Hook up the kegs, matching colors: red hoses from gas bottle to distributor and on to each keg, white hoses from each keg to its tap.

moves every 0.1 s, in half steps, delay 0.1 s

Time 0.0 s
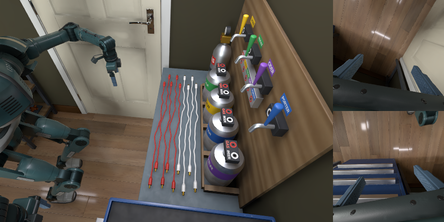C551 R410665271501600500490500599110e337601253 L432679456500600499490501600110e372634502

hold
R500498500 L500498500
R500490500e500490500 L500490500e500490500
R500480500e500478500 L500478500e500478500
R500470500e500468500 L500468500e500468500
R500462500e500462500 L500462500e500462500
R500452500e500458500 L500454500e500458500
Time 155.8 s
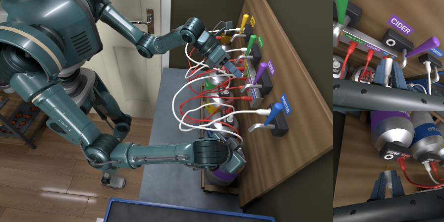C551 R563640322565568535451502587014e457625315 L567604375577555468490462408014e483615439

L516504502500498500500
R501502504
hold
hold
hold
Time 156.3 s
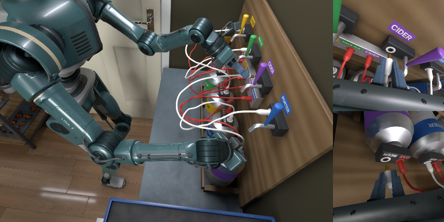C551 R565642324565567535452500588014e458626318 L572604375577556468490461408014e484612439

hold
L500500500
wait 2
R502506499 L504498499
R501514497 L510496498
R500518500502500499500 L514498499
R500518500 L514500499
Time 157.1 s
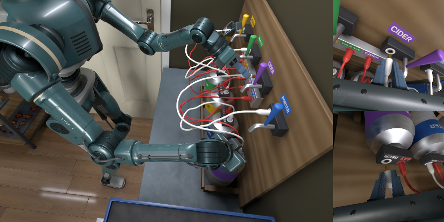C551 R565644324565567535452500588014e458626318 L573604374577556468490461408014e485611438

R500518500 L516500498
R500518500 L519498499
L513498499
hold
R500508500
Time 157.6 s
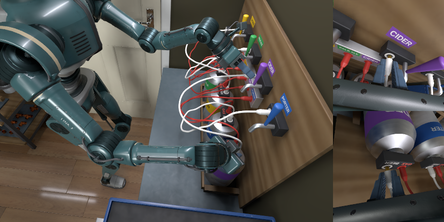C551 R565647324566566536452500588014e457627318 L576604374576556468490461408014e486608438

hold
R500510500 L508500499
R500518500500500504500 L515500500499500496500
R498530501498498507500 L522500502499498496500
R496544501497498510500 L529500502
R496552500497500510500 L534500504500496496500
R494562500497500514500 L539502506499496492500
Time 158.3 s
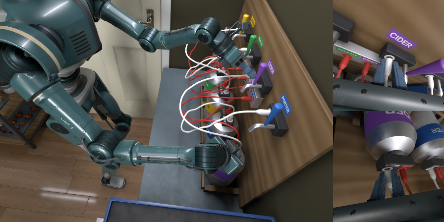C551 R565649324566566536452500588014e457627319 L577604374576556468490461408014e487607437

R492570501497498519500 L542502507
R490564502 L537502507
R492560501 L535502508
R494544500498500511500 L526502505500496496500
R496524500498500507500 L514500503501498497500
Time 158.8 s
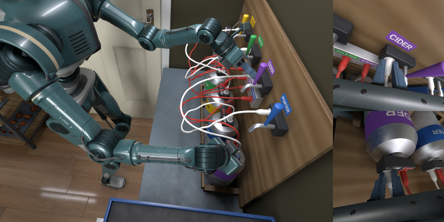C551 R565650324566567536452500588014e458627319 L579604374577555468490461409014e487606437

R499512498500500504500 L507500502
R500502500501500502500 L503498501500500500500
R502500499500500500500
L503498501
hold
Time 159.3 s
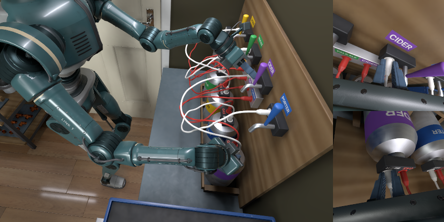C551 R565650324565567536452500588014e457628319 L579604374577556468490461408014e487607437

hold
R502500499500500500514 L502500499499500498514
hold
L500502500
hold
hold
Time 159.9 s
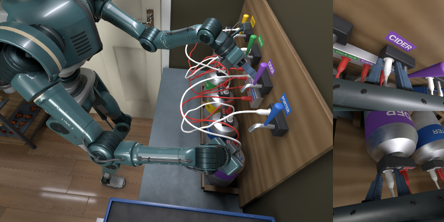C551 R565650324565567536452500588028e457627319 L579604374577555468490461409028e487607438

hold
R496498500 L497498503
R490492495 L490492506
R478478487 L474484510
R464464480e476512483 L455472517
R449450473e467512476 L437462527
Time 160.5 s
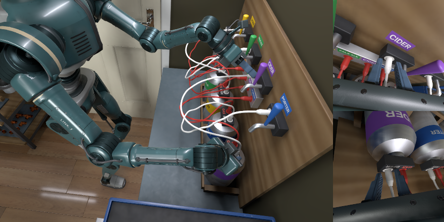C551 R563648323565567536452500588028e455628317 L576602375577555468490461409028e487608439

R436438469e462508468 L425454534
R433432466 L419452534
R434436468 L419454536e492518507
R442446473 L431462531
R458460480 L449472522
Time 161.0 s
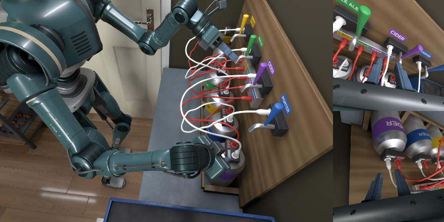C551 R547632315566567535452500588028e446630309 L557590383577555468490461409028e484615443

R476476488 L471484514
R490490495 L490494506
hold
L500500500
hold
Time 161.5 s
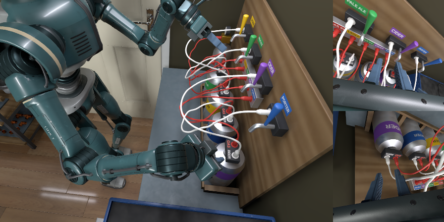C551 R541626312565567536452500588028e443630306 L550586387577555468490461409028e484616444

hold
hold
L499498498
hold
hold
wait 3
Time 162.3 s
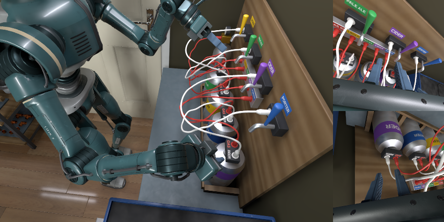C551 R541626312565567536452500588028e443630306 L550586387577555468490461409028e484616443

hold
hold
hold
hold
hold
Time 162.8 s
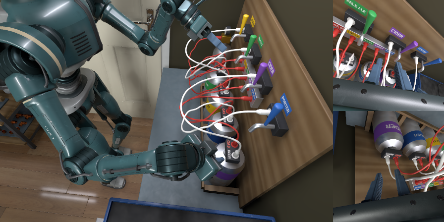C551 R541626312565567536452500588028e443630306 L550586387577555468490461409028e484616443

done
